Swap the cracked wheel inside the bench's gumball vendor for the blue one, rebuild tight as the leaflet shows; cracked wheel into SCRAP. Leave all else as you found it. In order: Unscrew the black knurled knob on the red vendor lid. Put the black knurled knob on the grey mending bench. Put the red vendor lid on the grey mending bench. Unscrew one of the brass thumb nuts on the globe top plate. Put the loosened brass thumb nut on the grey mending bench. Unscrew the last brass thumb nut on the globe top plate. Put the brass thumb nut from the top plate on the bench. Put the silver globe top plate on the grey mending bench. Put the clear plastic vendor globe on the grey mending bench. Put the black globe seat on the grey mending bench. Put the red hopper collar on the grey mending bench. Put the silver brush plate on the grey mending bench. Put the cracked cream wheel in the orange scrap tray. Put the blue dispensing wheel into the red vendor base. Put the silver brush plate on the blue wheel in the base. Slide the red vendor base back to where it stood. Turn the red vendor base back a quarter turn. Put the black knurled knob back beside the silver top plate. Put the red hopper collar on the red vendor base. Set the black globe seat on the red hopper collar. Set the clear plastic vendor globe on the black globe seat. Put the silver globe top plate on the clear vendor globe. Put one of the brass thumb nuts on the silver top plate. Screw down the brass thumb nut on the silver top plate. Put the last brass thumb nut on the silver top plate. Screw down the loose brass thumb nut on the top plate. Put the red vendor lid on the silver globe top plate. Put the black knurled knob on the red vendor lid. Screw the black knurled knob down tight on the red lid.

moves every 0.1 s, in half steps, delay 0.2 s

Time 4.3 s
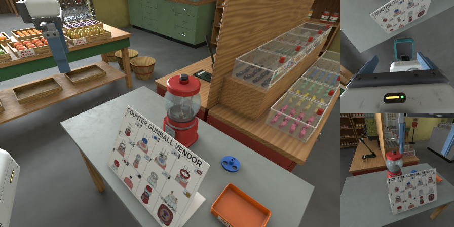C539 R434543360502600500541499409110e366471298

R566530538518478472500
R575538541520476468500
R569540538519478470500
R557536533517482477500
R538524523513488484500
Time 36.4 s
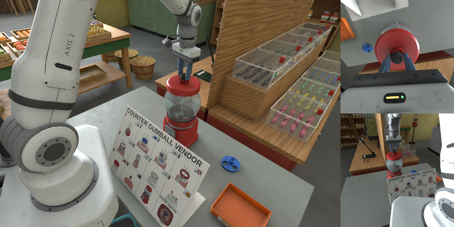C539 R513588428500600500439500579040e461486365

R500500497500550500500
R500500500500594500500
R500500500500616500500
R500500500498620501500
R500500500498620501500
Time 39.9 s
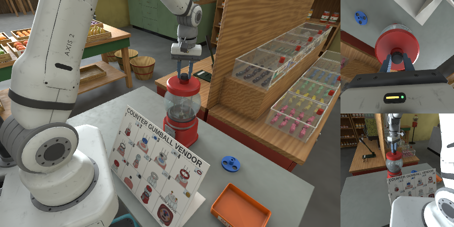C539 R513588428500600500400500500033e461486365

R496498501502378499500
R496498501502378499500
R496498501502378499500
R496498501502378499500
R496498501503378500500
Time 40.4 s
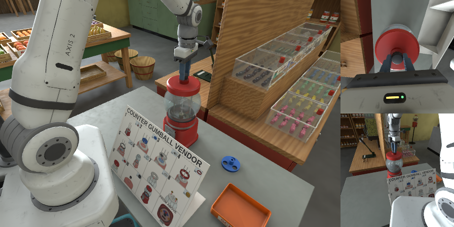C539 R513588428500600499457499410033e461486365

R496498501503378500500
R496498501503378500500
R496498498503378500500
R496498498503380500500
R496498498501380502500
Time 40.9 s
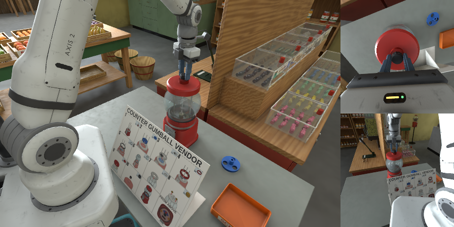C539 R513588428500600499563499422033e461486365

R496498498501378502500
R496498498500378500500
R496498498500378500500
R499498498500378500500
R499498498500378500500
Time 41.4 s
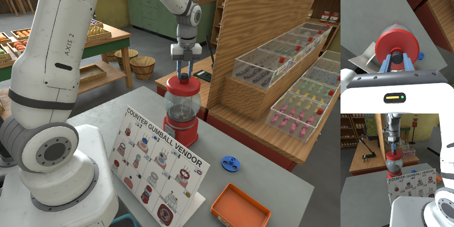C539 R513588428501600500598499522033e461486365

R499498498500378500500
R499498498500380500500
R499498498500380500500
R499498498502380499500
R499498498502380499500
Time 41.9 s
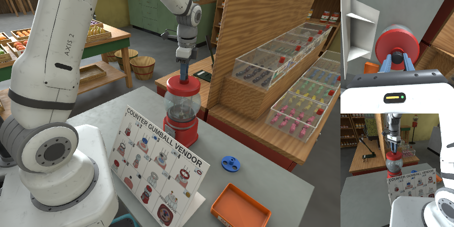C539 R513588428500600500522500598033e461486365

R500498500500388500500
R498494501500430500500
R498492501500474500500
hold
R500498500
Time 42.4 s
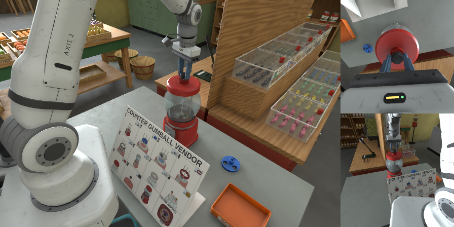C539 R513587428500600500439500579033e461486365

hold
hold
R497486500500502500500
R494476500500504500500
R482474500500510500500
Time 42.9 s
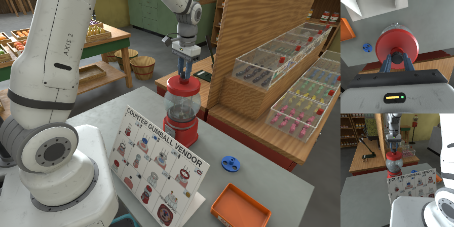C539 R512587428500600500439500579033e460486365

R465478499500520500500
R439486497500534500500
R418494496500546500500
R404502495498554501500
R401508498500562503500
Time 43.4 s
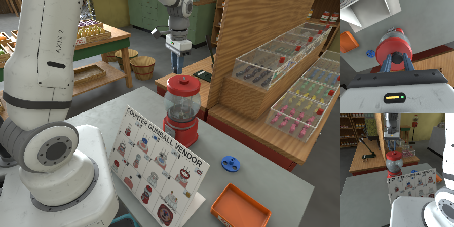C539 R502582428500600500456500590033e455482361

R403522501500570503500
R410542506500574500500
R429566513500576500500
R452586517498574501500
R473596518500570503500
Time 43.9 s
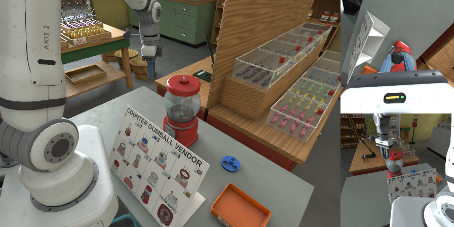C539 R477589428501600500517500599033e444479358

R486600520501564502500
R490600522500562500500
R491602521500560500500
R493602522502560499500
R491600521502560499500
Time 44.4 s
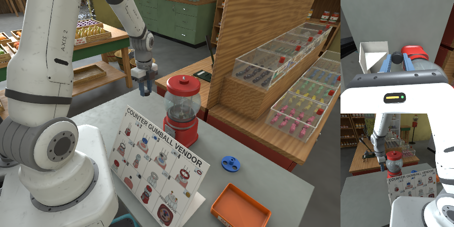C539 R471615434500600499571501570033e448487374

R491600521500560500500
R491602521500560500500
R491602521500560500500
R490600522500560500500
R491598521500560500500
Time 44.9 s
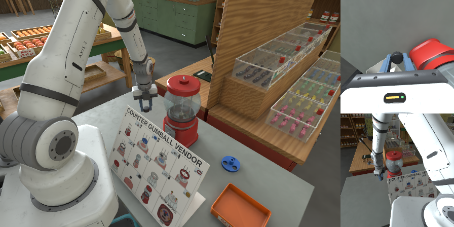C539 R469643440500600499598500521033e452503393

R491592518502556499500
R493580514503544500500
R496568511503530500500
R498554507500516500500
R498542501
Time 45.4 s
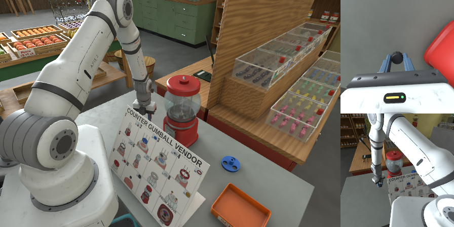C539 R467668445500600500596500473033e455523408

R499530498
R499524498
R500512500
hold
hold
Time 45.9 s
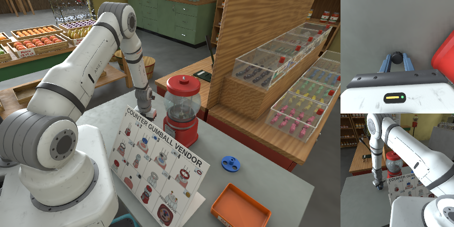C539 R467677445500600500595500469033e456533412

R500502500500500500515
hold
hold
hold
hold
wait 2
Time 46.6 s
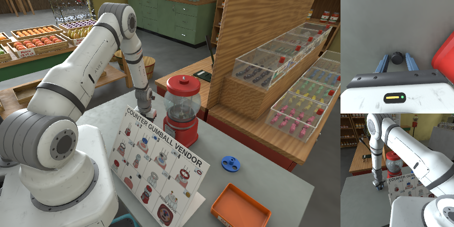C539 R467678445500600500595500469048e456533412

hold
R500488500
R500472500500500500509
R502444499500502500500
R502422499500504500500
R504406499500506500500
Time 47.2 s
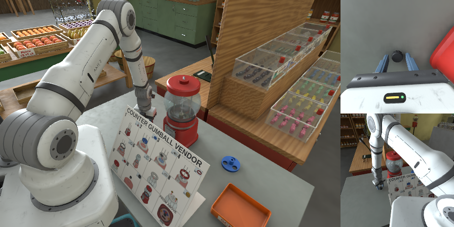C539 R467673445500600500595500469048e456531411

R509398498500508500500
R509394498500508500500
R507394496500508500500
R509394498500508500500
R509396498498508501500
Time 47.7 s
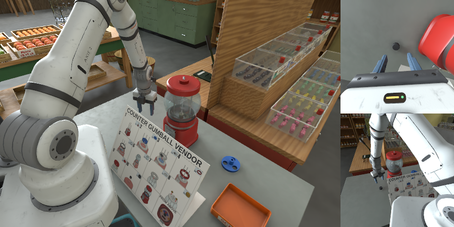C539 R468647445500600501593500463057e453511400

R509396498498510501500
R509396498500510500500
R509394498500508500500
R510396497498508501500
R515398495498510501500
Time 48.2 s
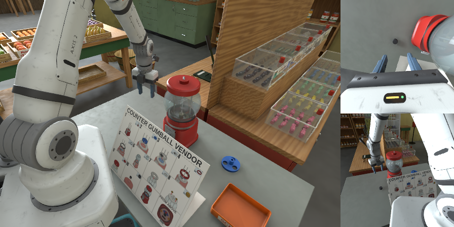C539 R471618444500600501589500455057e449495385

R522400492500510500500
R538404486500510500500
R554416480499510498500
R573434475499512498500
R585452470498512501500
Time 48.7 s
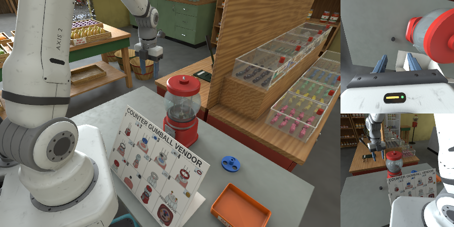C539 R478591441500600501585500447057e446484370

R592470466498510501500
R596484465500508500500
R592496466500508500500
R582500470499508498500
R560500478500506497500
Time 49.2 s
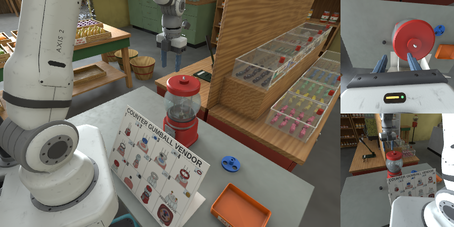C539 R501581432499600500580501439057e453483363

R535500486
R515500493
hold
hold
hold
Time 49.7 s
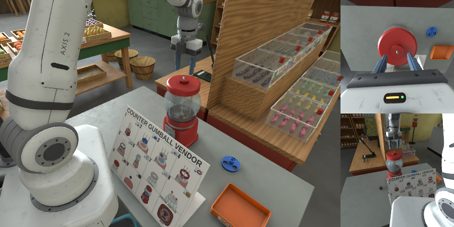C539 R513582428500600500577500437057e459485363

hold
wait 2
R500512500
R500524500
R501536502498502501500
R501542502
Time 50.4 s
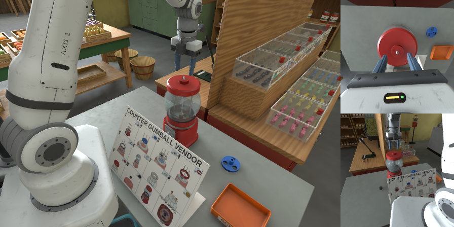C539 R512583428500600500577500437057e459485363

R500538500
R499528498
R499514498
hold
hold
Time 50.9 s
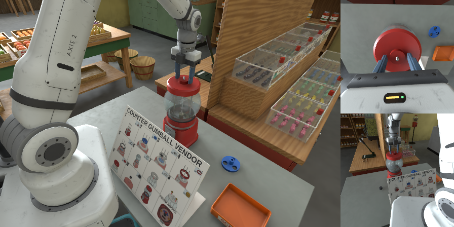C539 R513593428500600500577500436057e462487366

R500500500500500500460
R500500500500500500460
R500500500500500500460
R500500500500500500460
R500500500500500500490
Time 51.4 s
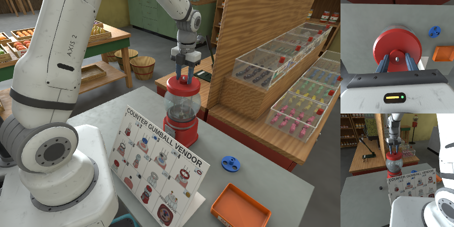C539 R513593428500600500577500436044e462488367

R500500500500500500490
R500500500500500500490
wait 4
R500486500
R500468500
R500440500
R502420499
R506426495
R517444486500502500500
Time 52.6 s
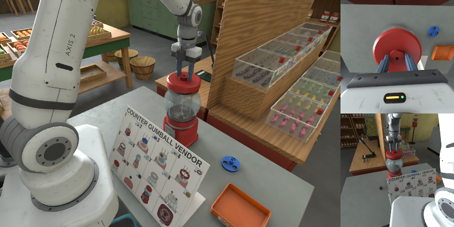C539 R513587428500600500577500436044e461486365

R539468469500506500500
R559486452500510500500
R573498438500514500500
R581504431500514500500
R581514431500514500500
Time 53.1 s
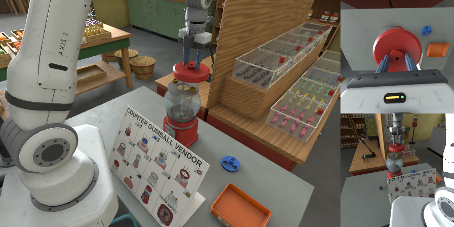C539 R521575422500600500574500433044e461484359

R579530433500516500500
R574546439499516498500
R567560443499516498500
R561570448500516497500
R557576449500514500500
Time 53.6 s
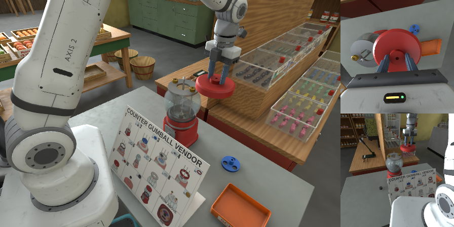C539 R542581404499600500564500423044e472487355

R555578451500514500500
R555578453500514500500
R555578453499514498500
R555578453499514498500
R555578453500516500500
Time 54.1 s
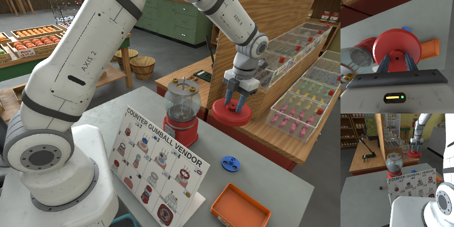C539 R558602390499600500553500415044e487497354

R555578453500516500500
R554578452502514499500
R554578452500514497500
R555578453499514498500
R556578455500514500500
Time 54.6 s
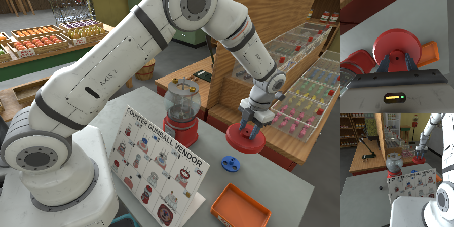C539 R573624378499600500540500409044e503511352

R555578453500514500500
R554578452500514500500
R555578453499516498500
R555578456500514497500
R544570462502512499500
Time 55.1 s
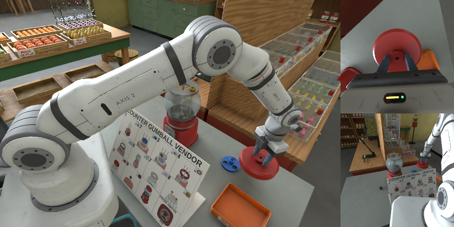C539 R588646365499600500528500404044e517532347

R532562473500510500500
R518550484
R505542496
R500530500
R498522501
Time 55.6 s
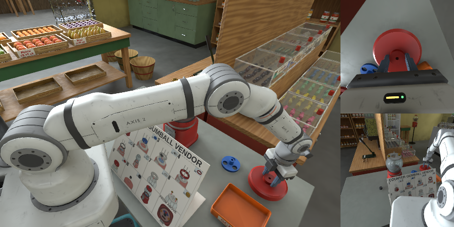C539 R599665356499600500518500402044e524553342

hold
R498502501
hold
hold
R498506501500500500513
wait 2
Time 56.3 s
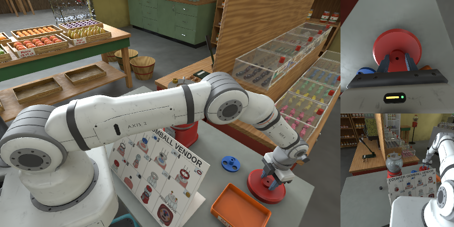C539 R599670356500600500518500402044e525557342

R500502500
hold
hold
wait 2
R500488500
R498472501500500500479
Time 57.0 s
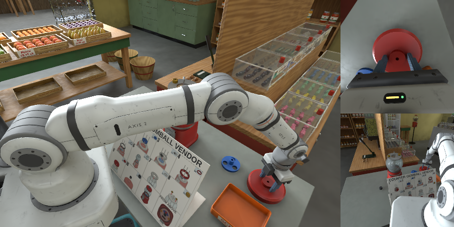C539 R599671356500600500518500402057e525558342

R492454506500498500500
R482440516500494500500
R464432528500488500500
R450428540500484500500
R444426545500482500500
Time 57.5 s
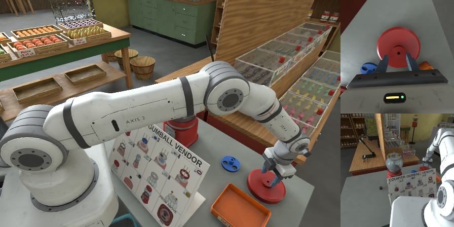C539 R597662357500600500520500402046e523549343

R442426546500480500500
R442426546500480500500
R441424548500480503500
R441424548500482503500
R442426546501482502500
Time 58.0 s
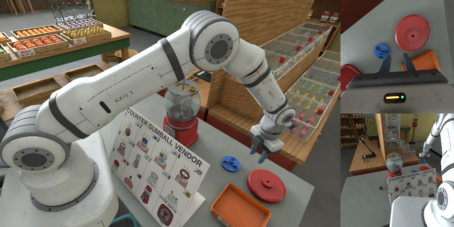C539 R582642369501600500537500407036e513525349

R441428548500480500500
R439428549500480500500
R439430552500480503500
R439432552500480503500
R436434552500482500500
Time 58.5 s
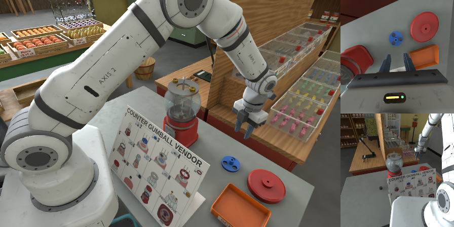C539 R566622382501600500553499415036e498507354

R436434552500482500500
R435436553501480502500
R433440554501480502500
R432442556500480500500
R432442556498480501500
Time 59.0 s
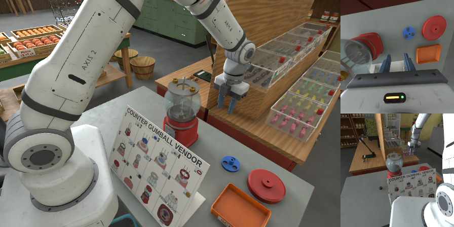C539 R549605396500600500567500426036e483495357

R432442556500482503500
R435442556501482502500
R438446550500482500500
R444452545500484500500
R460466534501488502500
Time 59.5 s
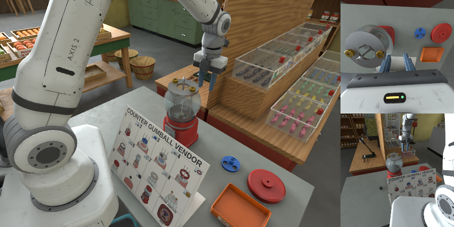C539 R531589412500600500579500439036e469487359

R477480519501492502500
R491492508
hold
hold
R500500500
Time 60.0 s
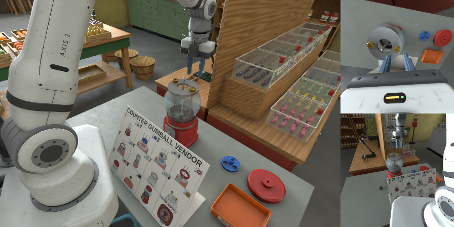C539 R522581419500600500585500447036e462484359

hold
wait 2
R500510500
R499524498
R499546498
R500558500
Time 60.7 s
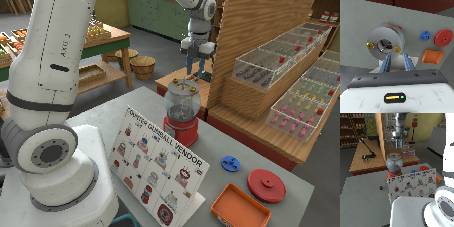C539 R521582419500600500585500447036e463484360

R500556500
R500546500
R499534498
R499524498
R500512500
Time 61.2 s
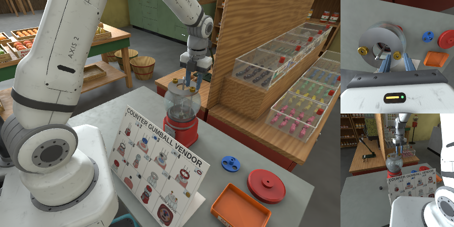C539 R521596419500600500585500447036e466488363

R500504500
hold
R500500500500500500465
hold
hold
hold
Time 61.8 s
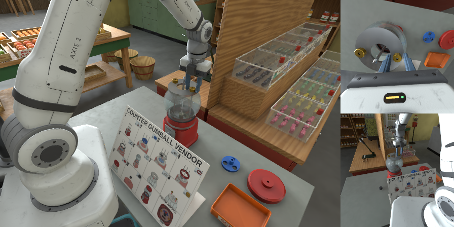C539 R521599419500600500585500447034e467489364

R499498498
hold
hold
R499498498500450500500
R499498498500400500500
R499498498500382500500
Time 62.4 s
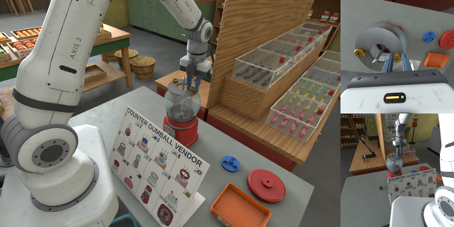C539 R522599419500600500587500451023e467489364

R499498498500382500500
R500498500502380499500
R502498499502380499500
R502498499502380499500
R502498499502380499500
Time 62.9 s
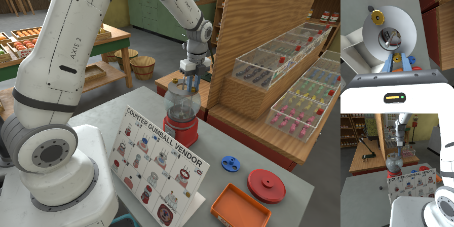C539 R521599419500600500583501555023e467489365

R502498499502380499500
R502498499502380499500
R502498499502380499500
R500498500503388500500
R500498500503430500500
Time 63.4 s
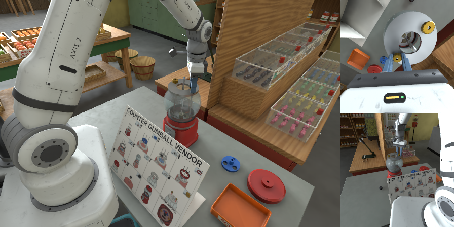C539 R521598419500600499487501599023e467489365

R500498500503474500500
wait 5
R501496502
hold
hold
R501496502500500500510
R501496502500500500509
hold
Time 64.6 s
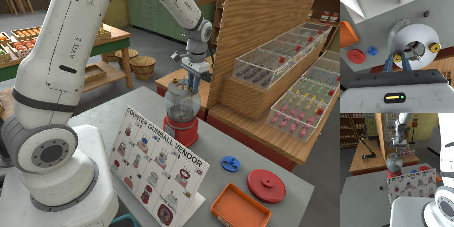C539 R521598419500600499447500585023e467489364

hold
R499500498500528500500
R499500498500574500500
R500500500500608500500
R500500500500618500500
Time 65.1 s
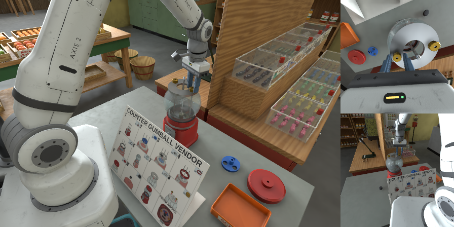C539 R522598419500600499453500589032e467489364

R500500500500620500500
R500500500500620500500
R500500500498620501500
R499500498498620501500
R499500498500620500500
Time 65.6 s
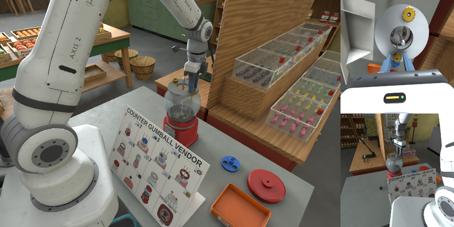C539 R522598419500600500555500584032e467489364

R500498500500620500500
R500498500498620501500
R500500500498620501500
R500500500500620500500
R500500500500620500500
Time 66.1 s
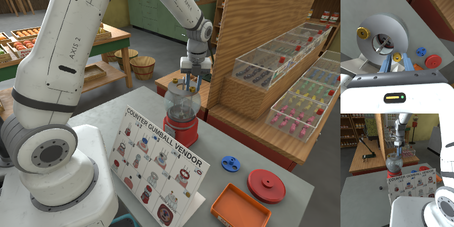C539 R522598419500600500599500487032e467489364

R500500500498620501500
R500500500498620501500
R500500500500620500500
R497498500500620500500
R499498498500620500500
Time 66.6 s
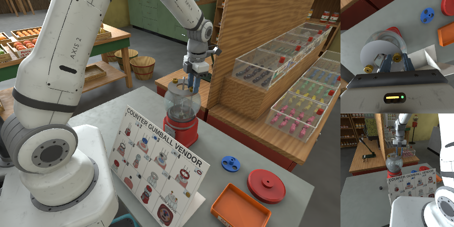C539 R522598419500600499531500405032e467489364

R500500500500620500500
R500500500500620500500
R500500500500620500500
R500500500500620500500
R500500500498620501500
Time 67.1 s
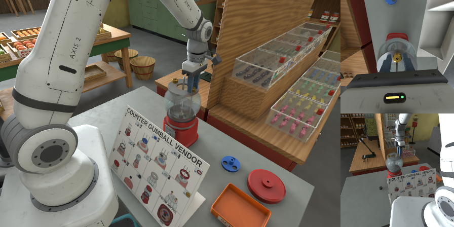C539 R522598419500600500428500431032e467489364

R500500500498620501500
R500500500500620500500
R500498500500592500468
R499498498500544500500
R500500500500512500500
